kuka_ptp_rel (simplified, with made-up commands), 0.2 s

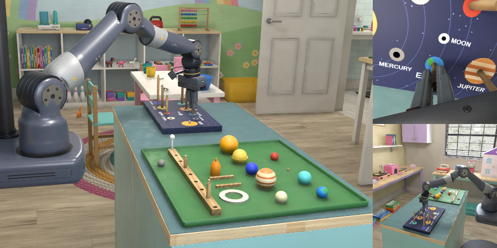R joints -31 61 45 0 68 0, 610 327 59, 8 5 -100, -50 86 0, 9. Torso joints 447. Base. Camera 104 -1400 523, 26 92 -29, 97 -26 3

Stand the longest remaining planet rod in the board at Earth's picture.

PTP_REL {A1 -0.03, A2 0.02, A3 -0.05, A4 -0.08, A5 0.07, A6 0.06}
GRIP(20.8)
